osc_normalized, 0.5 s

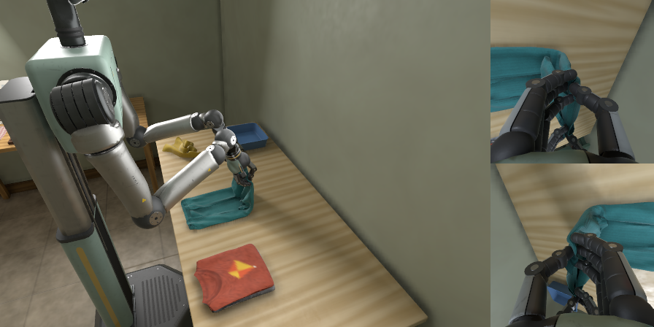R 543 -63 179, 41 6 -91, -91 2 -41, 0, tips 0 -6 142, 23 7 144, 0 12 147, -23 4 144. L 543 82 179, 39 -6 -92, 92 3 39, 0, tips 0 4 143, 23 -2 144, 0 -12 148, -23 -1 144. Base. Camera 211 -926 897, 28 77 -57, 94 -34 0

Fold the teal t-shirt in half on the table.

[-0.149, -0.006, 0.130, -0.001, -0.023, 0.000, 0.99, 0.000, 0.000, 0.000, 0.000, 0.000, 0.000, 0.000, 0.000, 0.000, 0.000, 0.000, 0.000, -0.154, -0.011, 0.130, 0.000, -0.029, -0.001, 1.00, 0.000, 0.000, 0.000, 0.000, 0.000, 0.000, 0.000, 0.000, 0.000, 0.000, 0.000, 0.000, 0.000, 0.000, 0.000]
